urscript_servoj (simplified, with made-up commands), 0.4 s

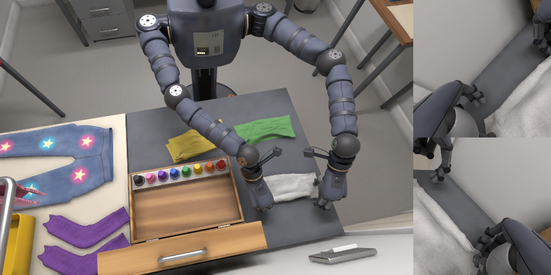R joints 88 -10 -88 32 63 -50 35, 754 100 23, 13 4 -99, 95 28 14, 0, tips 18 39 122, 23 57 124, 3 46 124, -10 43 56, -22 42 51. L joints 96 35 -99 51 94 -51 5, 753 299 41, 0 0 -100, -98 20 0, 52, tips 15 -13 124, 24 -80 126, 7 -81 125, -10 -40 66, -21 -39 59. Torso joints 518. Base. Camera 855 -103 863, -41 5 -91, 14 99 -1
right: servoj([1.5327, -0.1781, -1.5373, 0.5658, 1.0988, -0.8738, 0.6076])
right: rq_move(255)
right: set_thumb([0.018, 0.039, 0.122])
right: set_index([0.023, 0.057, 0.124])
right: set_middle([0.003, 0.046, 0.124])
right: set_ring([-0.010, 0.043, 0.056])
right: set_little([-0.022, 0.042, 0.051])
left: servoj([1.6714, 0.6143, -1.7353, 0.8961, 1.6490, -0.8952, 0.0894])
left: rq_move(116)
left: set_thumb([0.015, -0.013, 0.124])
left: set_index([0.024, -0.080, 0.126])
left: set_middle([0.007, -0.081, 0.125])
left: set_ring([-0.010, -0.040, 0.066])
left: set_little([-0.021, -0.039, 0.059])
set_torso([0.518])
set_base([0.000, 0.000, 0.0000])

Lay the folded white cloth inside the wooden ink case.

right: servoj([1.5322, -0.1784, -1.5373, 0.5648, 1.0989, -0.8731, 0.6072])
right: set_thumb([0.018, 0.053, 0.117])
right: set_index([0.022, 0.052, 0.122])
right: set_middle([0.005, 0.038, 0.119])
right: set_ring([-0.010, 0.043, 0.055])
right: set_little([-0.021, 0.041, 0.051])
left: servoj([1.6626, 0.6185, -1.7358, 0.9050, 1.6424, -0.8863, 0.0964])
left: rq_move(117)
left: set_index([0.025, -0.079, 0.126])
left: set_ring([-0.010, -0.040, 0.065])
left: set_little([-0.021, -0.039, 0.060])
set_base([0.000, 0.000, 0.0002])
